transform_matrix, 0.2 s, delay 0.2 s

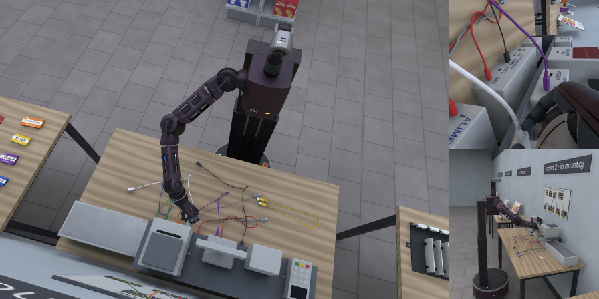R 606 -202 963, 68 0 -73, 3 100 2, 7, tips 14 24 92, 15 48 93, 6 38 53, -9 37 46, -19 35 42. Base. Camera 800 -71 2210, -43 -4 -90, -22 97 6
matrix: -0.731 0.025 0.681 0.606 0.033 0.999 -0.002 -0.202 -0.681 0.021 -0.732 0.963; gripper: 0.007; thumb: 0.014 0.024 0.092; index: 0.015 0.048 0.093; middle: 0.006 0.038 0.053; ring: -0.009 0.037 0.046; little: -0.019 0.035 0.042
base: 0.000 0.000 0.000

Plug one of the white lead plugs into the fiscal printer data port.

matrix: -0.730 0.027 0.683 0.613 0.033 0.999 -0.004 -0.203 -0.682 0.020 -0.731 0.963; gripper: 0.000; thumb: 0.014 0.034 0.084; index: 0.019 0.032 0.081; ring: -0.009 0.036 0.047; little: -0.019 0.035 0.043
